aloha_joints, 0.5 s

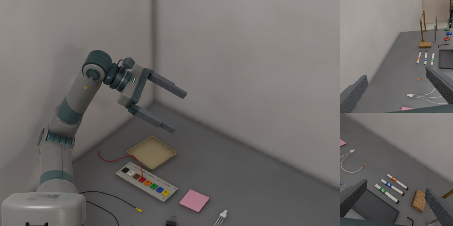R joints 58 23 -36 123 -123 84 2, 621 15 1059, 51 68 -53, 86 -45 24, 128. L joints -3 74 65 121 -78 92 -4, 434 520 1217, 81 -31 -50, -43 -89 -15, 128. Torso joints 626. Camera 129 -726 2207, 18 77 -61, 98 -22 1
[-0.044, 1.283, 1.137, 2.111, -1.360, 1.598, -0.065, 1.00, 1.009, 0.394, -0.626, 2.154, -2.145, 1.461, 0.041, 1.00, 0.626]

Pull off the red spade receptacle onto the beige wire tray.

[-0.042, 1.292, 1.138, 2.106, -1.355, 1.599, -0.061, 1.00, 1.017, 0.394, -0.624, 2.155, -2.139, 1.467, 0.045, 1.00, 0.645]
